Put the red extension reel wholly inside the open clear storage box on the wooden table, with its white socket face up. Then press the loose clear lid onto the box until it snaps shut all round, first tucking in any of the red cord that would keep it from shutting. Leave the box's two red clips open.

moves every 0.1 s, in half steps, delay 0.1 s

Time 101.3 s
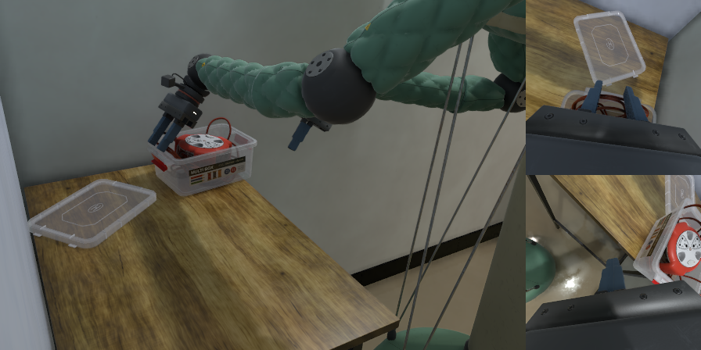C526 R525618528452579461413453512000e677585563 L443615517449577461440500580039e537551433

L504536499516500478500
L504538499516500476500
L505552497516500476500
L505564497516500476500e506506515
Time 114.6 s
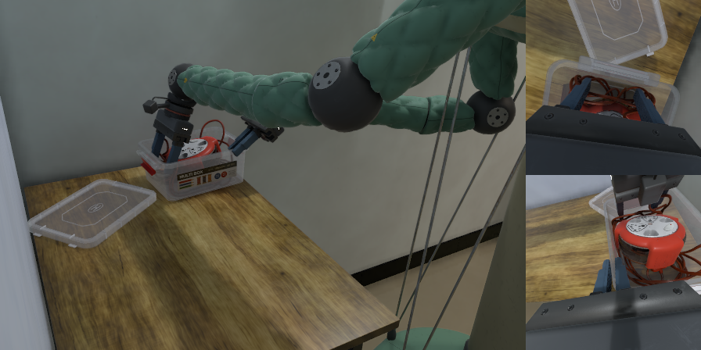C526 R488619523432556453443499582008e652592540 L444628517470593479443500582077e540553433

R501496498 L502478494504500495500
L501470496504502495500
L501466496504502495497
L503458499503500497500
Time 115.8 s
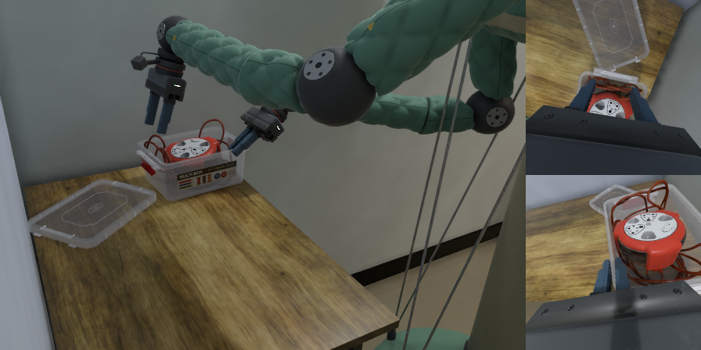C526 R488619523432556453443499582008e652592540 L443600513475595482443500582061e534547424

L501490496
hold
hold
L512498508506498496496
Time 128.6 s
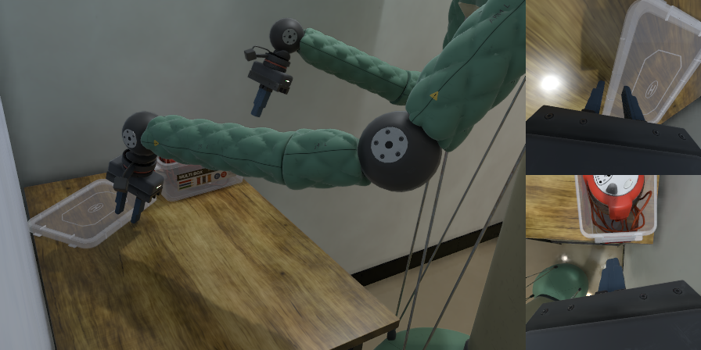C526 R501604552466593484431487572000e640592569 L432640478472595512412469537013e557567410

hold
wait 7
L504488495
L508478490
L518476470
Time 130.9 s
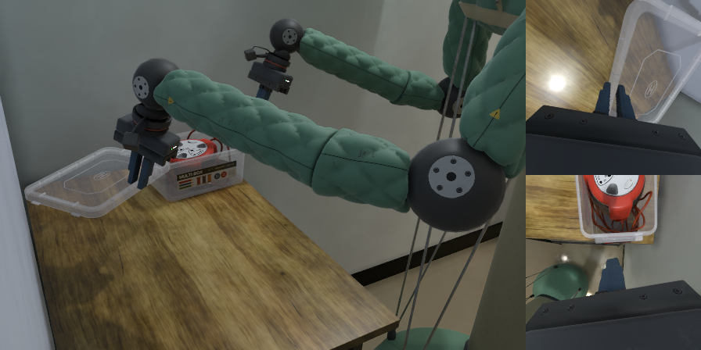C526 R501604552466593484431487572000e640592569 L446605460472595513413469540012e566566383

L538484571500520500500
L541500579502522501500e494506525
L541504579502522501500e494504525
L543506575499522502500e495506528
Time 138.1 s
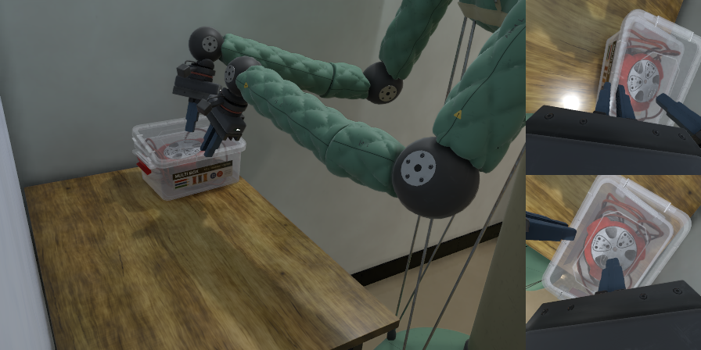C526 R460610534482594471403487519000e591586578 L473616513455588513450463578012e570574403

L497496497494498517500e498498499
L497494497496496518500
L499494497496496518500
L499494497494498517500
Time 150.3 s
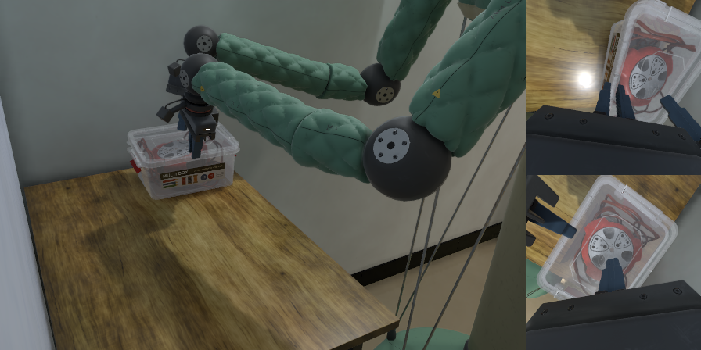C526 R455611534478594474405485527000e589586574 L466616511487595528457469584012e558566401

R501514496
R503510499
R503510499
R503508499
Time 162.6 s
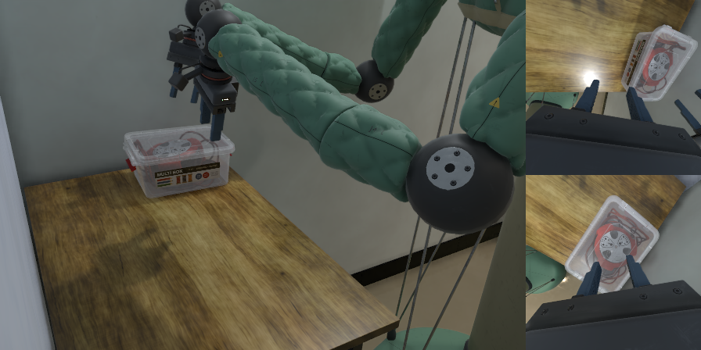C526 R457590535478594474405485527045e584584576 L478592487487595529457469584050e565562377

R502498501 L474526546499500502489
L470532553497502501500
L469534555499502502495
L469534555e467498561
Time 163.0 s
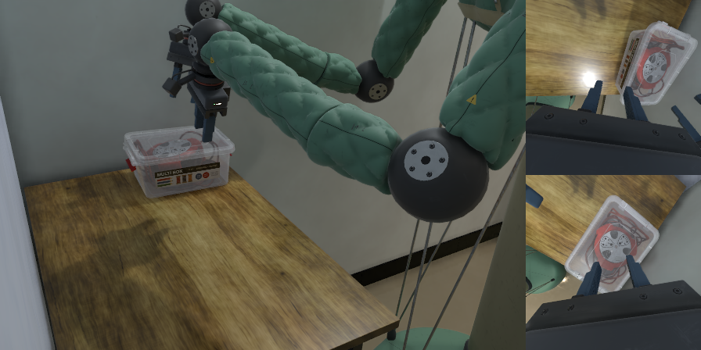C526 R456590536478594474405485527045e584584576 L472598497487595528457470585034e560564388

L470532551499500502497
L472530548
L481532540
L487532527
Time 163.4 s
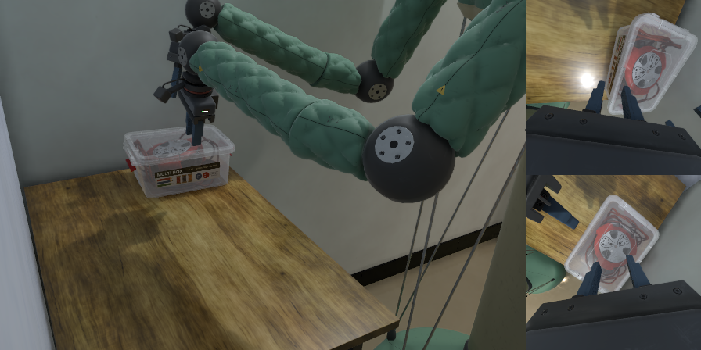C526 R456590536478594474405485527045e584584576 L465606508487595527458469585031e555564399

L492528516
R503496497 L495526509
L498524508
L501522504
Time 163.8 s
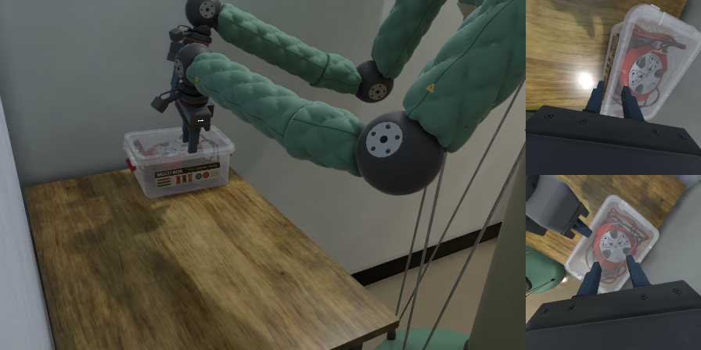C526 R457590536478594474405485527045e584584576 L463613512486595528458469585031e555565403

L499516502
L499508502
hold
R503496499
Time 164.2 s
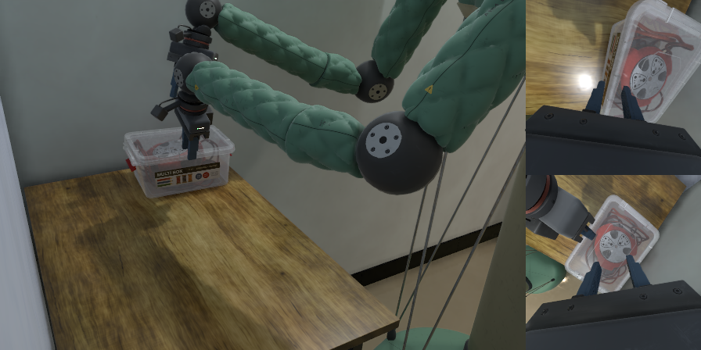C526 R457590536478594474405485527045e584584576 L463616513486595528458469585031e556565404

L503496497500502500469
hold
hold
hold
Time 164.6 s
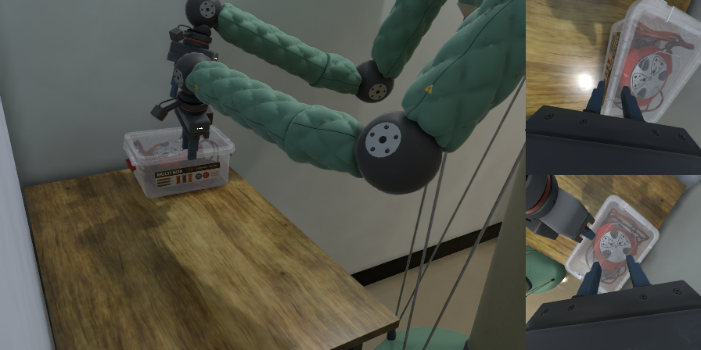C526 R457590536478594474405485527045e584584576 L463616513487595528458469586013e556565404

hold
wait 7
L503490499
L503482499
L501472498
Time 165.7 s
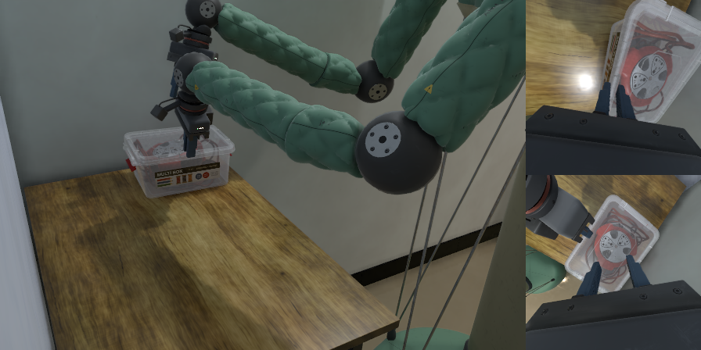C526 R457590536478594474405485527045e584584576 L463615513487595527458470586012e555565404

L501468498e485488499
L503458497e484486497
R501496498 L507450492e487488494
R496498494500506500500 L517456468e501494473
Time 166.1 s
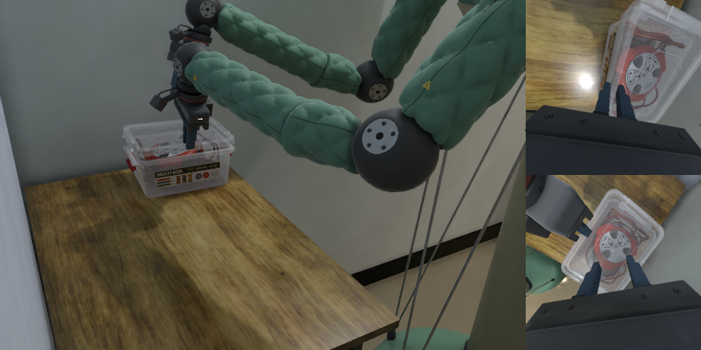C526 R457590536478594474405485527045e584584576 L463608513487595527458470586012e553563402

R490498492501514498500 L528472442e516500451
R481498487504524495500 L538486424e529504436
R471498484504532493500 L541494421e535504433
R470500484503534492500 L541500421e536502434
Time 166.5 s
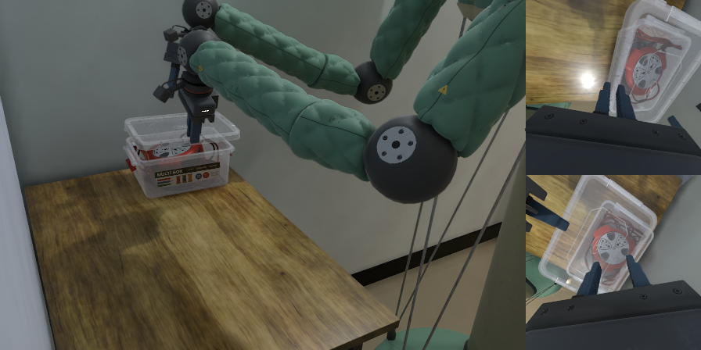C526 R453590534477595478409487539045e580584570 L469603500486595528459469586012e560564388

R469500486502534492497 L538498422e536498434
R469502486502536492497 L541498421e539498433
R469500486504536493500 L541496421e541496433
R471498486504534493500 L540496425e540492437
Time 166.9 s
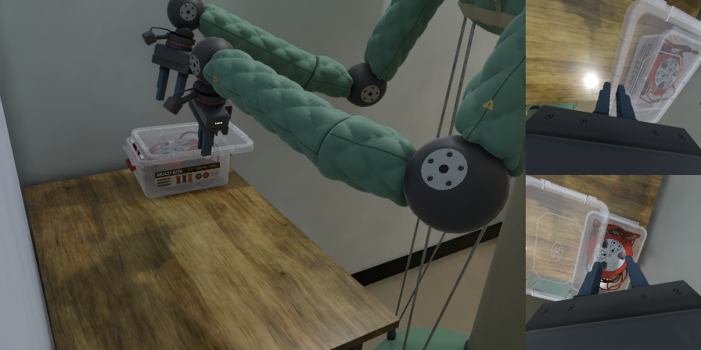C526 R446591531478597486422491562042e573583560 L477604483487595528458469586012e569563372

R469498486504534493500 L536496430e536490442
R470500484502534492500 L528498448e526492458
R471502486502534492500 L517498468
R468506487502536492500 L509496486
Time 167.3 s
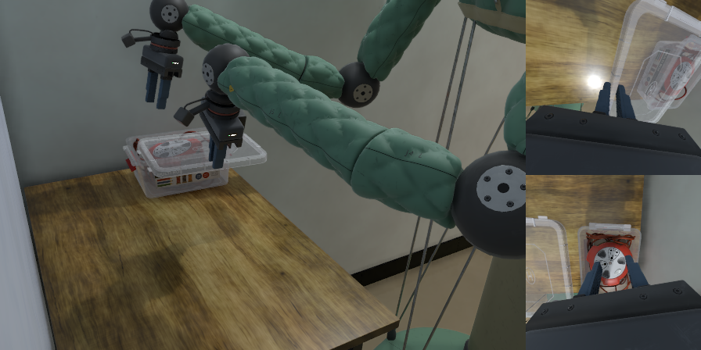C526 R440591528481598493437493577042e568581553 L483604471487595528458469586012e576562363

R468514489502536492500e458478436
R474526489502528492500e467480426 L501498503
R480538489502520492500e476482425
R489546494504510495500e485486438
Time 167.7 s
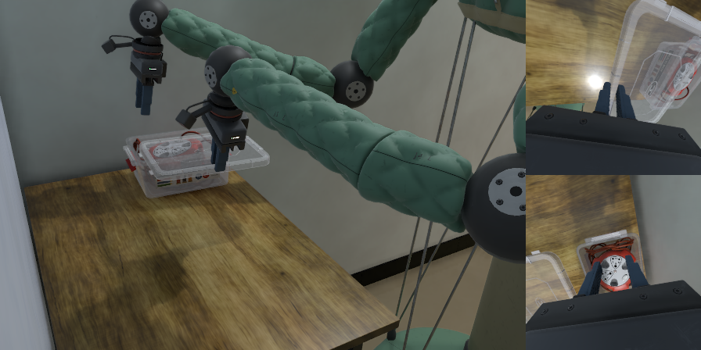C526 R432596525487599499458496591042e561577536 L484604469487595528458470586012e577562361

R497548497501504496500e491490451 L504496501
R500540500e492492472
R499528502
R501514503
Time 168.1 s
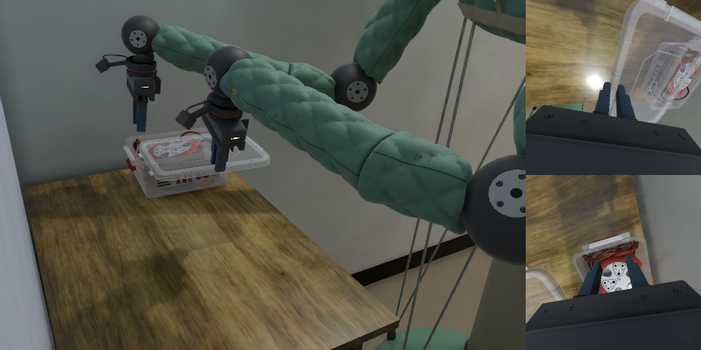C526 R431605524489599500461496592042e561576529 L484604469487595528458469586012e577562361

R501502503500500500500
R501498503
hold
hold
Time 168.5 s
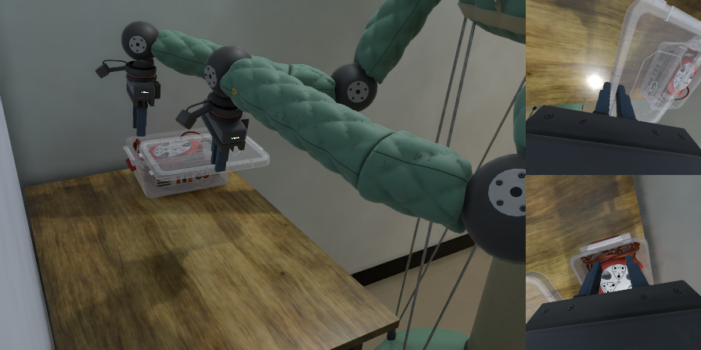C526 R431607524489599500461496592042e561576529 L484604469487595528458469586012e577562361

hold
L503496505
R501498504
hold
hold
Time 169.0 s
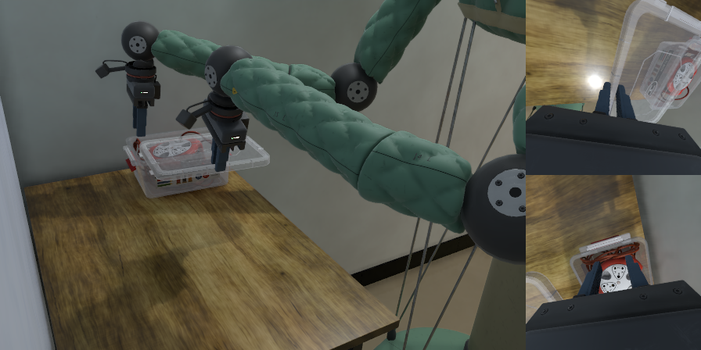C526 R430607524489599500461496592042e561576529 L484604469487595528458469586012e577562362

hold
R502508501
R502520501
R501532503
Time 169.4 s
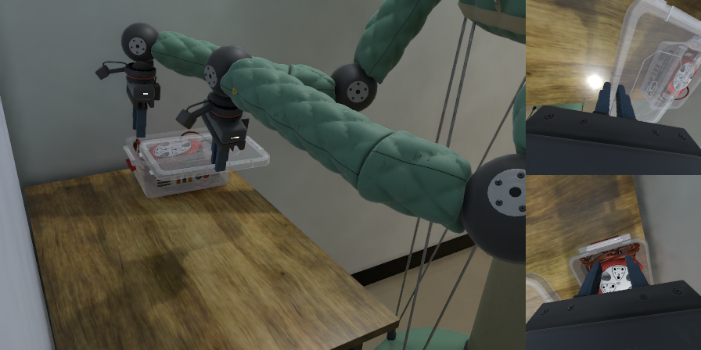C526 R430610524489599500461496592042e562576529 L484604469487595528458469586012e577562362

R501536503
R501532503
R504528501
R503524503
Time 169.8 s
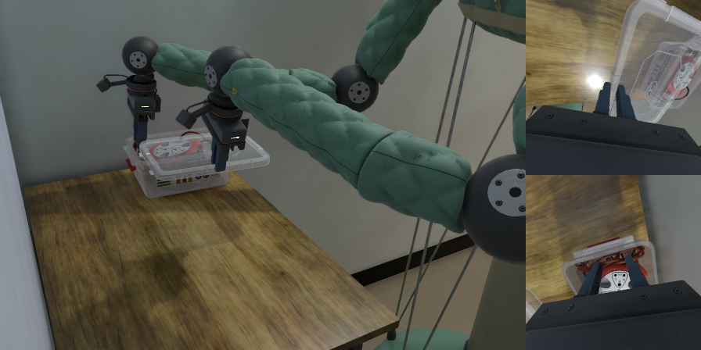C526 R430617524489599500461496592042e562577529 L484604469487595528458469586012e577562362

R503528503
R501530503
R501532503
R503530505e488494511
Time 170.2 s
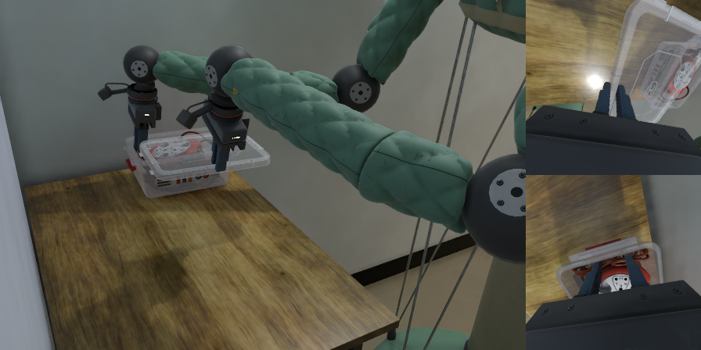C526 R430622524489599500461496592042e563577529 L484604469487595528458469586012e577562362

R503528505
R503518503
hold
R505496504
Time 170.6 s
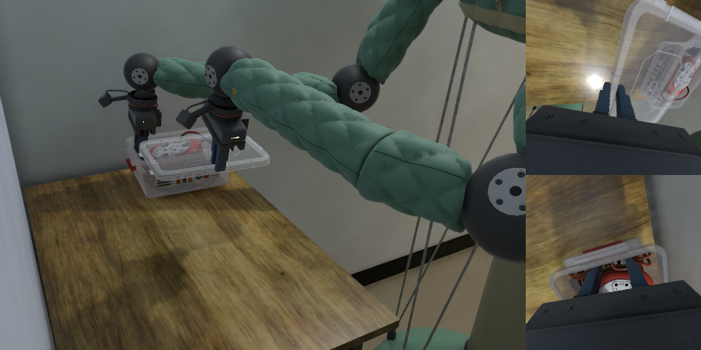C526 R430625524489599500461496592042e563577530 L484604469487595528458469586012e577562362

R503484503
R503472503
R503462503
R503456503
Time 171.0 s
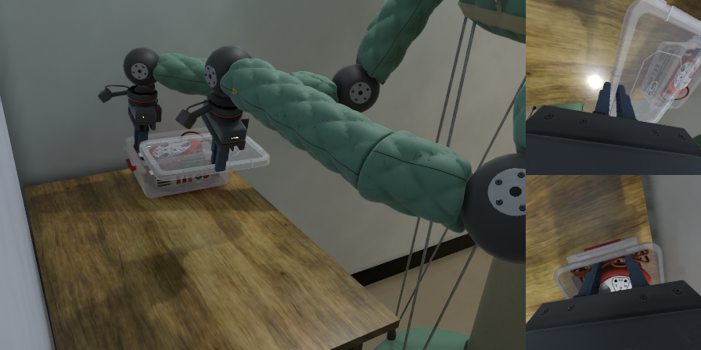C526 R430620524489599500461496592042e563577530 L484604469487595528458469586012e577562362

R502454501
R502452501
R502454501e480490504
R501464503
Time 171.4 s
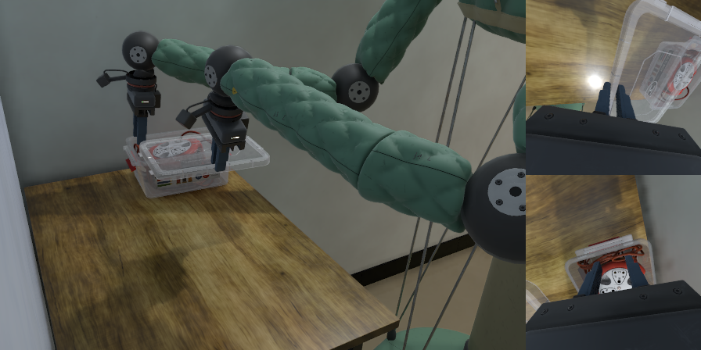C526 R430611524489599500461496592042e562576529 L484604469487595528458469586012e577562362

R501474503
R501484503
hold
hold
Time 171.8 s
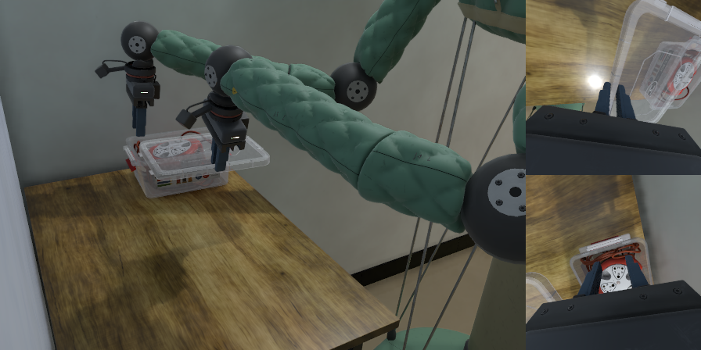C526 R430607524489599500461496592042e561576529 L484604469487595528458469586012e577562362

hold
R511496506502494501496
R520494511504486501500
R532492519505476504500
R538492525507468504496
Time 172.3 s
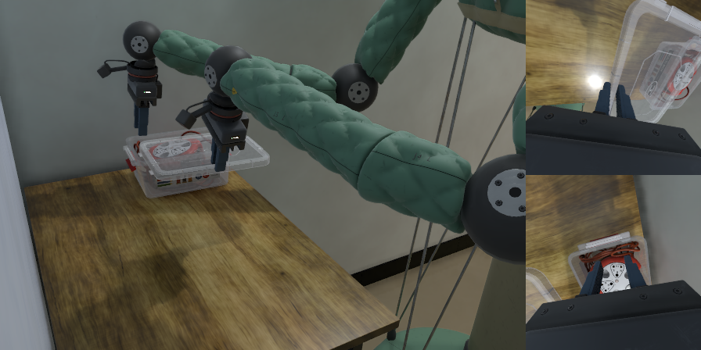C526 R433607525489599501455494589038e565578532 L484604469487595528458469586012e577562362

R541492528510464503500
R542492526510464503496
R541494530509466505500e528516556
R540496532507466504496e529514560
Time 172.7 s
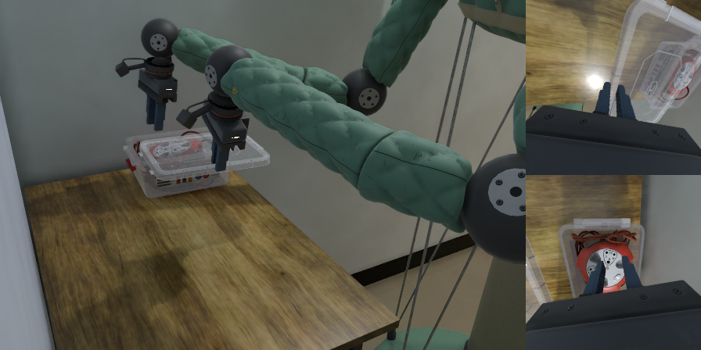C526 R441606531485599504434487574030e573583543 L484603469487595528458469586012e577562362

R540498538508464502500e528512562
R539500540508464502496e528510562
R540504545509466505500e533510566
R539506547507466504496
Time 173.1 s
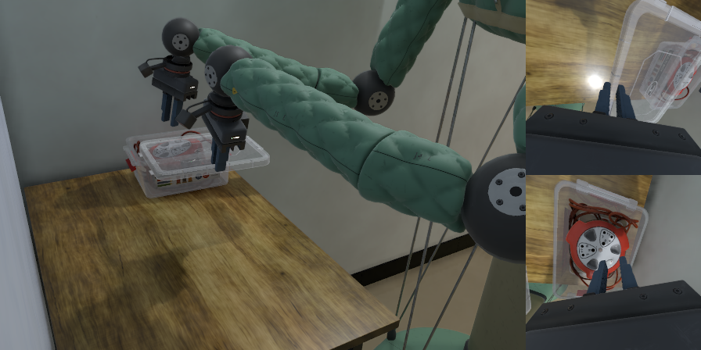C526 R449606539480598506418480553022e582586557 L484604469487595528458469586012e577562362

R538508550507466504500
R536510550508468502496
R531514542508474502500
R523522533505480504496
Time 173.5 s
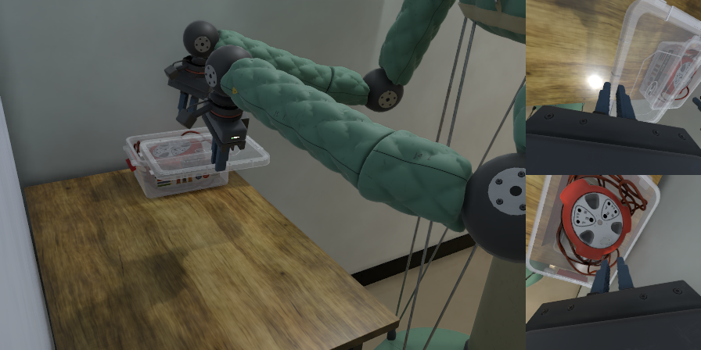C526 R457608549476597507408475531014e591588570 L484603469487595528458469586012e577562362

R515530518502488501500
R506530506500496500497e501498511
R503528499
R502526501500500500497
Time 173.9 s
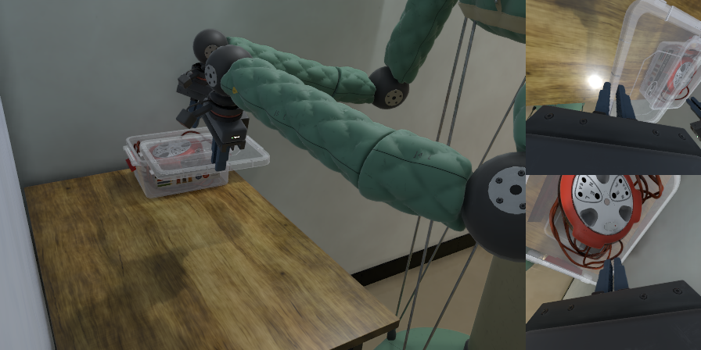C526 R459615552475597506406474524005e595588574 L484604469487595528458470586012e577562362

R502524501
R502524501
R503524499
R503524499
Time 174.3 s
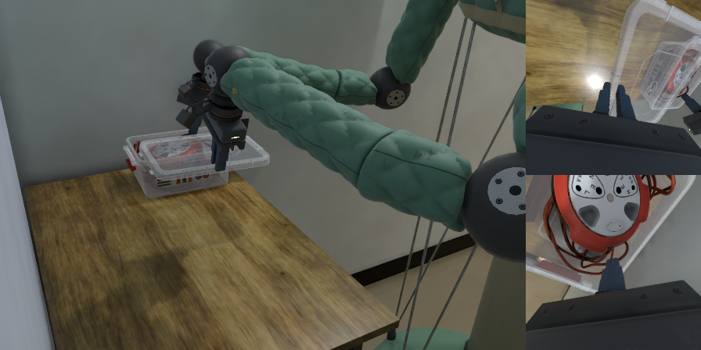C526 R459620552475597506406474524000e596588573 L484604469487595528458469586012e577562362

R503524499
R502520501
R502510501
hold
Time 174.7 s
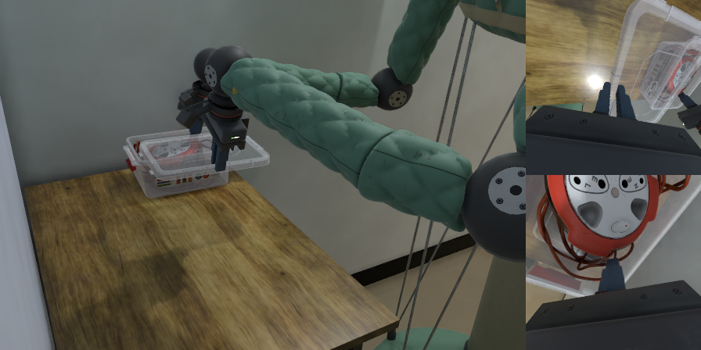C526 R459625552475597506406474524000e596588573 L484604469487595528458470586012e577562362

R501488498
R501474498
R501462498 L502496501
R503456499e481494506
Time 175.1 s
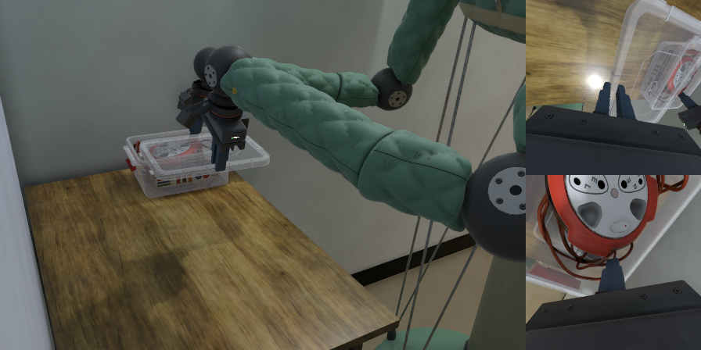C526 R459622552475597506406474524000e596588573 L484604469487595528458470586012e577562362

R502450501
R502450501
R501448496497500501500
R501446492493500502500
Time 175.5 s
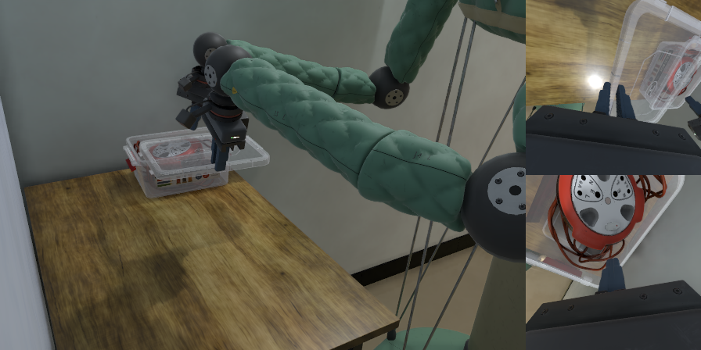C526 R459612552475597506406474524000e594588574 L484603469487595528458470586012e577562362

R497442484489500503500
R495440475485500501500e474496483
R497440472480500502500e473496479
R496442473480502502500e475496475
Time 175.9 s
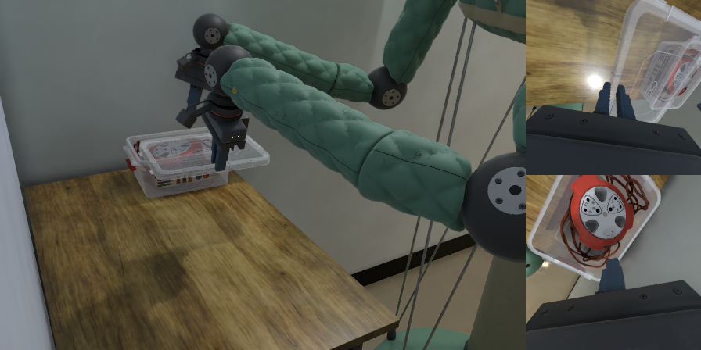C526 R458600548473596497407475526000e591587571 L484603469487595528458470586012e577562362

R497452478482502503500
R499466485489500501500
hold
R501492498497500501500
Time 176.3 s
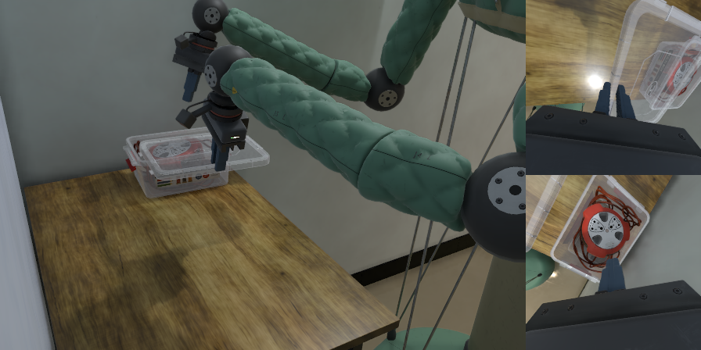C526 R457592544472595487407477529000e589587567 L484604469487595528458469586012e577562362

hold
hold
hold
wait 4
R494502494501504498500
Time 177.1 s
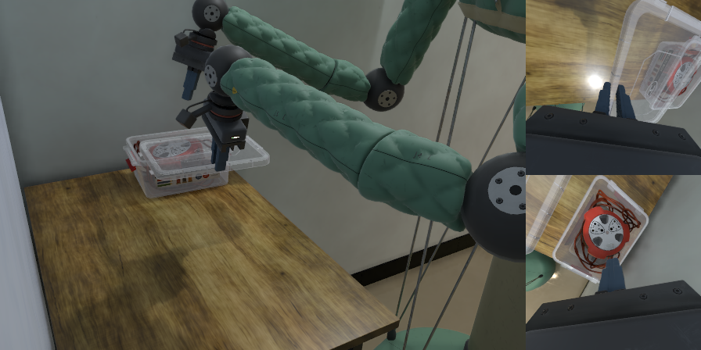C526 R457592544472595486407477529000e589587567 L484604469487595528458470586012e577562362

R483510488501508496500
R469518479499514496500
R456524473500520494500
R450528467499524491500
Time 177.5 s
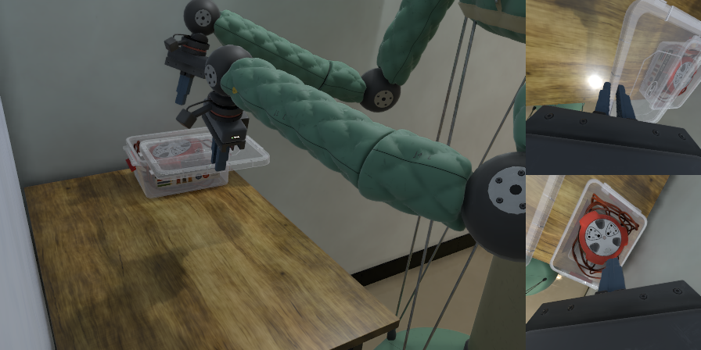C526 R451596540474596489410480539000e583586560 L484604469487595528458470586012e577562362

R450528467499526491500e442482453
R450528467500524494500
R449528469500524494500
R450528467501524492500
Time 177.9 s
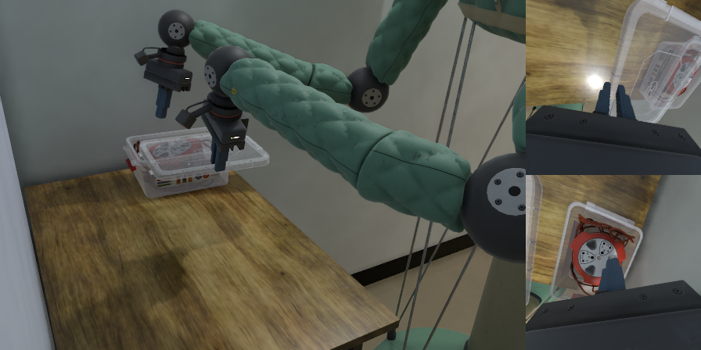C526 R439603533479597493417486554000e573583550 L484604469487595528458469586012e577562362

R451528469501524492500
R459530476499520496500
R472532482499514497500
R486532491499508497500
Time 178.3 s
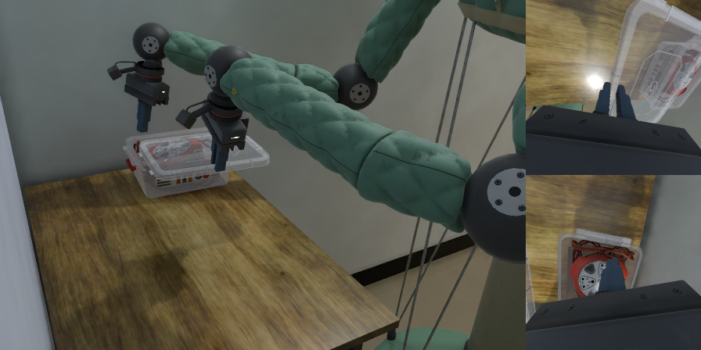C526 R430610527483598495426490566000e564579542 L484604469487595528458469586012e577562362

R496530499 L503496503
R501528503
R503524503e492496506
R504522501e492496506
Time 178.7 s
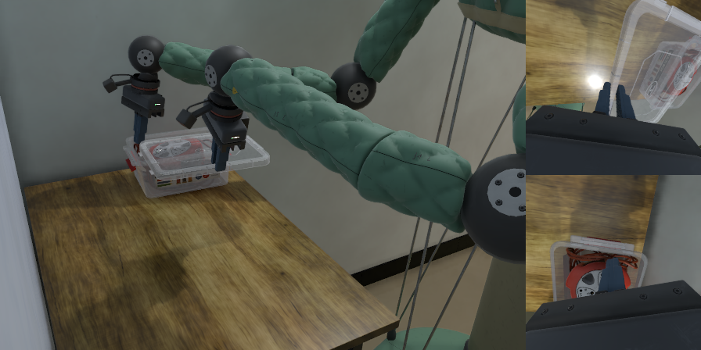C526 R429616526484599495426491567000e564579541 L484603469487595528458469586012e577562362

R501524503e491494503
R502524501
R501522503
R503522503
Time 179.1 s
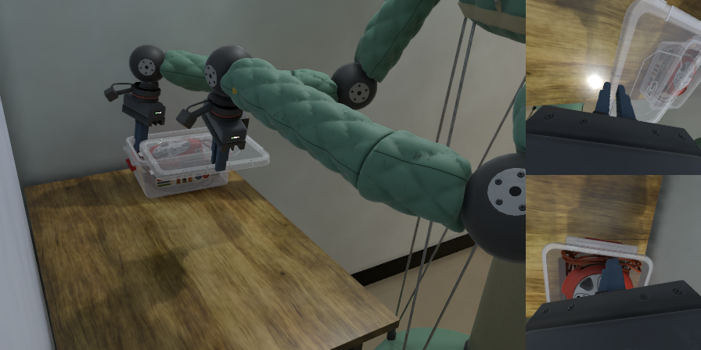C526 R429622526483598495426491567000e564579542 L484604469487595528458469586012e577562362

R503520503 L502496501
hold
hold
R503490503
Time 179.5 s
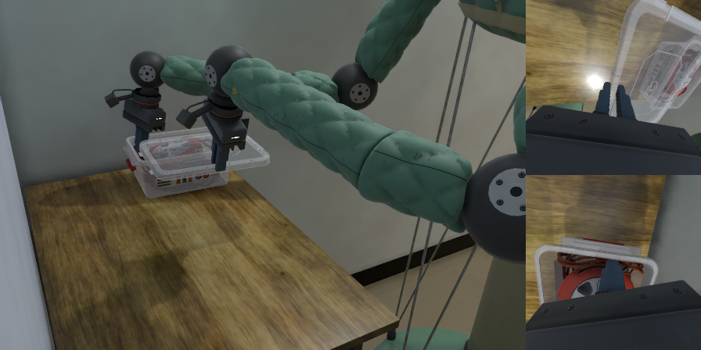C526 R429624526483598495426491567000e565579542 L484603469487595528458469586012e577562362

R503476503
R503460503
R503450503
R501444503
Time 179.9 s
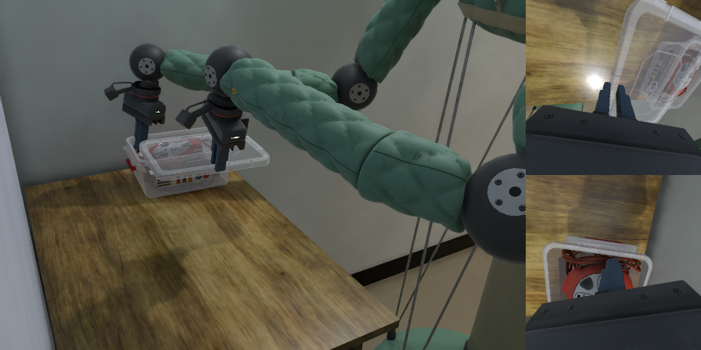C526 R429617527483598495426491567000e564579542 L484604469487595528458469586012e577562362

R504442501e480490504 L501496504
R509442505499496502500e486494510 L498498512
R517444512499490504500e497498516 L492500525
R531450521496480507500e515506526 L482502542
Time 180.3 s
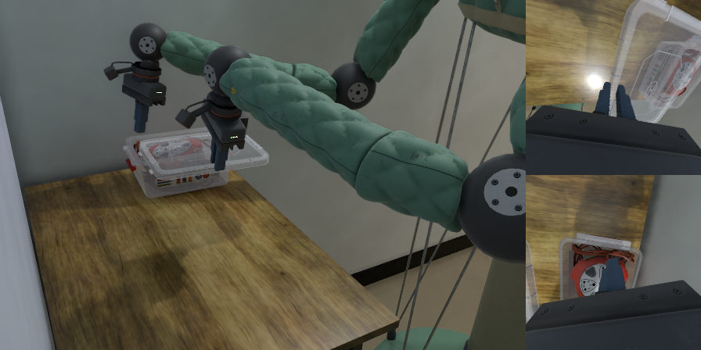C526 R431606527482598494424490565000e564579544 L483604471487595528458469586012e575562364

R546456528495472509500e529514539 L472502558
R552464534494470511500e536518545 L469504568
R553466532494468511500 L469506570500500500500
R553466532494466511500 L469506568501500498500
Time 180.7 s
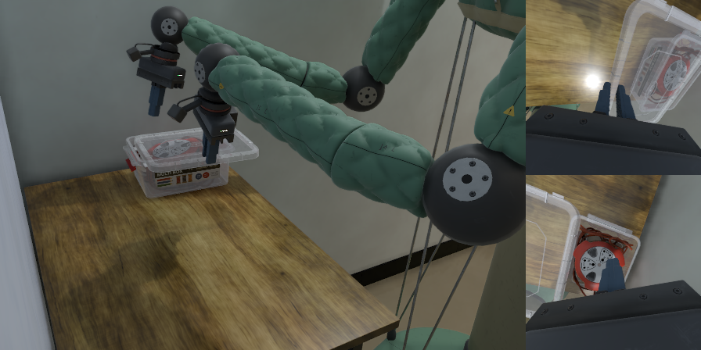C526 R441597533477596486413486547000e574583553 L477606484487595527458470586012e568564376

R551466530494468511500 L469504570
R541474522496476507500 L470504566
R529480514496482505500 L468504565502500501500
R515488505 L469506563e459492567
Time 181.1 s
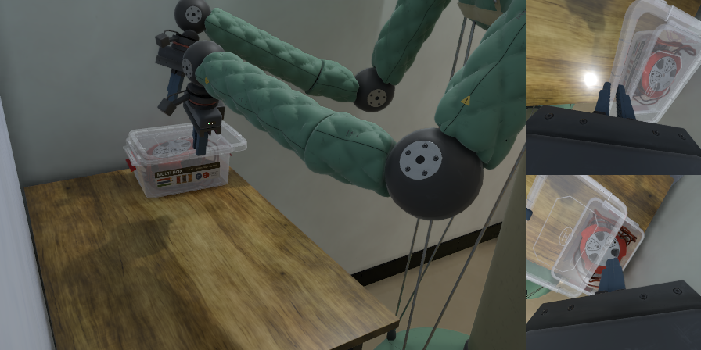C526 R449592538474594478407481530000e582586561 L469607499489595528458470586012e560565390

L471506562
L477506549
R503498499 L484510537
L490510524
